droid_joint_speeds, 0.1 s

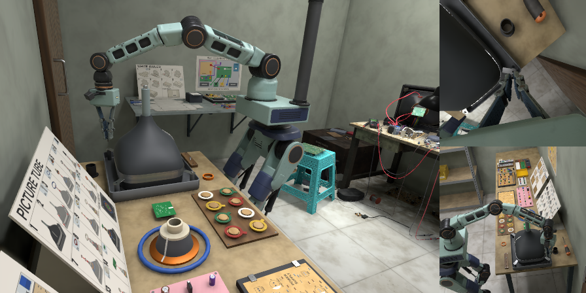R joints -4 67 -30 54 31 65 -84, 684 -102 116, 0 0 -100, 88 -48 0, 8. Torso joints 361. Base. Camera 783 1049 480, -44 -83 -34, -89 45 6

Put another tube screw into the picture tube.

[0.03, 0.12, 0.04, -0.06, 0.01, -0.07, 0.01, 0.96, 0.000, 0.000, 0.000, 0.00]
